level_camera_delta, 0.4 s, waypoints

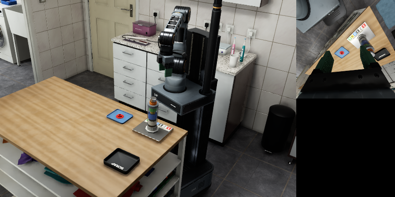R 113 688 1535, 0 100 1, 32 1 -95, 74. Base. Camera 1001, 1 49 87, 100 -3 0

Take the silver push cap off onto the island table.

R574523394499510500496
